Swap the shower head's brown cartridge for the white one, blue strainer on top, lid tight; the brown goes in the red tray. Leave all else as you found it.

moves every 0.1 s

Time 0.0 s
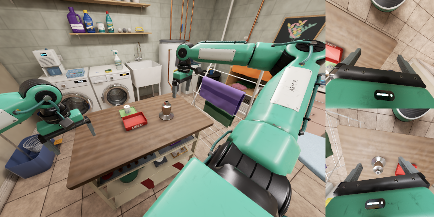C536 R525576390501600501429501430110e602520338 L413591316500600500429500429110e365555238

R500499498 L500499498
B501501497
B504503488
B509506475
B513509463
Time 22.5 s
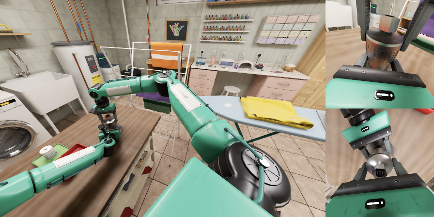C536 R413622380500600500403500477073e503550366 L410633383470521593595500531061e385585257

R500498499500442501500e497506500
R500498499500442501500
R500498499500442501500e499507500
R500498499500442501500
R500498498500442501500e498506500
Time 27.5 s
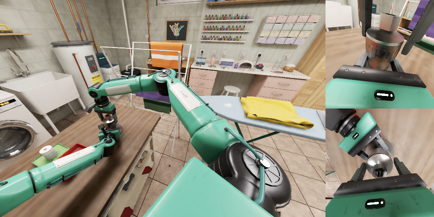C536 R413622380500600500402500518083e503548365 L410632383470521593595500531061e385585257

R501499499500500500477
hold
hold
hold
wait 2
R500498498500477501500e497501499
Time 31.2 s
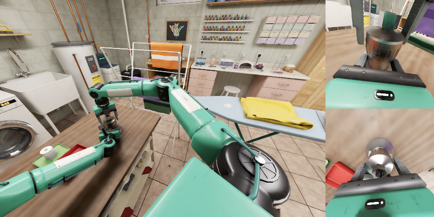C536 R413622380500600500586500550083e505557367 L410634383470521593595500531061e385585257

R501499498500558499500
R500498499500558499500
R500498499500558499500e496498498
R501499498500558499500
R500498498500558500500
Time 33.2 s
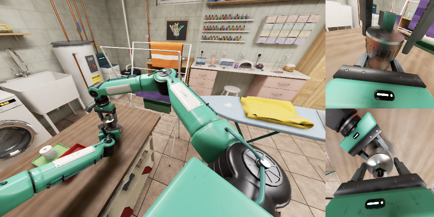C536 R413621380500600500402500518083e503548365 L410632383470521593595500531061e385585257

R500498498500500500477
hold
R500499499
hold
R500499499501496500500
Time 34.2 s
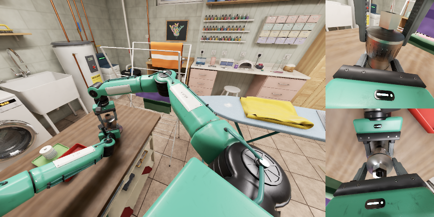C536 R413621380501600500415501448073e503550366 L410632383470521593595500531061e385585257

R500499499500442501500
R500499499500442501500
R500499499500442501500e499506500
R500499499499442501500
R500499498499442501500
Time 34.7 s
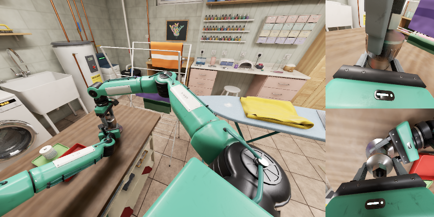C536 R413620380501600501502501400073e504552366 L410632383470521593595500531061e385584257

R500499498499442501500e499505500
R500499498499442501500
R500499498499442501500
R500499498499442501500e498506500
R500499499499442500500
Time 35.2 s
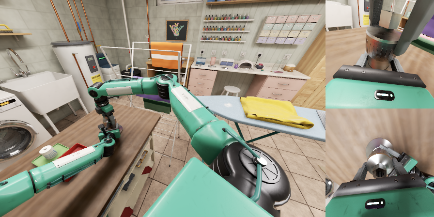C536 R413621380500600501587500451073e505554366 L410632383470521593595500531061e385585257

R500499499499442500500
R500499499500443500500e497505499
R501499499500443501500
R500499499500442501500e497502499
R500499499500442501500
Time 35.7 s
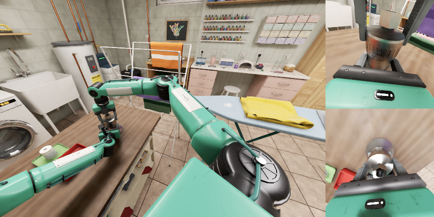C536 R413620380500600500586500551073e505555367 L410632383470521593595500531061e385584257

R500499499500442501500
R501498499500446500500e498505500
R500496498500465500500
R500494498500486500500
R501495498
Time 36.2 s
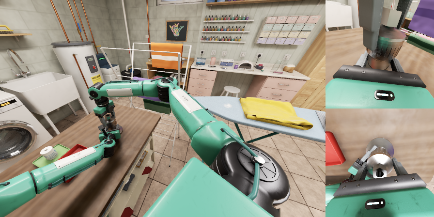C536 R413621380500600500531500595073e505558367 L410634383470521593595500531061e385586257

hold
hold
hold
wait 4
R500493499
R500487499
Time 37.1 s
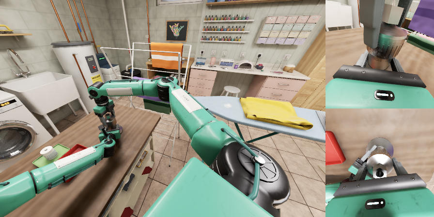C536 R413620380500600500531500595073e505557367 L410634383470521593595500531061e385586257

R500479498
R501473499 L500498498501500500515
R501466503500502500500
R502464508500506500500 L500497498500500500510
R503471516500511500500e496487497 L500492499
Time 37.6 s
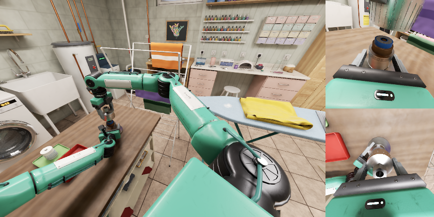C536 R413606382500600500534500594073e505552367 L410634383470521593595500531072e385586257

R505479524500515500500e496490497 L500485499500500500496
R506484528500517500500e494493497 L500480499
R505485529501517500500 L499479499500500500496
R505485528501517500500 L500479499
R505485527500517500500 L500482499
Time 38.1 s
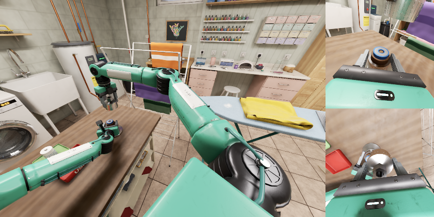C536 R416597397500600500560500580073e504547365 L410625383470521593595500531064e383580257

R505486525500516500500 L500488499
R504488521501513500500
R503492512501508499500
hold
hold
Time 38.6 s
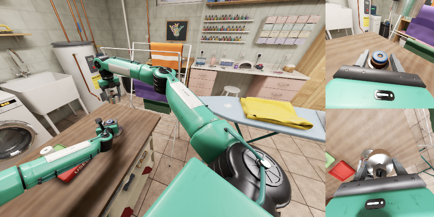C536 R418593406500600500574500567073e501546364 L410622383470521593595500531064e383578257

hold
hold
L500498498
L500498497501500500479
hold
hold
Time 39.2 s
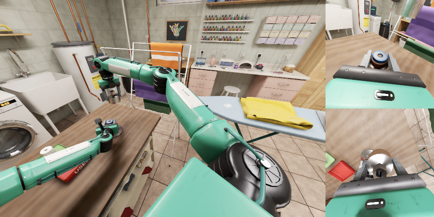C536 R418593406500600500574500567073e501546364 L410622383470520593595500531047e383578256

hold
L500498498
L500494498
L500488498
L500480499
L500474499
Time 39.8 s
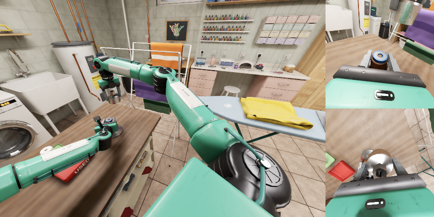C536 R418593406501600500574500567073e501546364 L410617383470520593595500531047e382576256

L500469498
L499468496
L491479482500497500500
L482491466500495500500e480491479
L477498455500494500500e476496473
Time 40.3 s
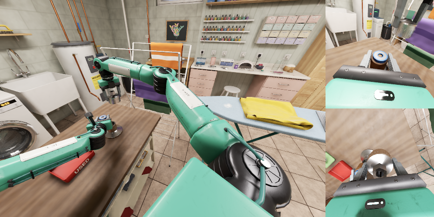C536 R418593406500600500574500567073e501546364 L405608373466521592594500535047e376568251

L475498452500494500500e476496471
L475499451500493500500e477500469
L475499452501493500500e479499469
L476499451501493500500
L475501451500493500500
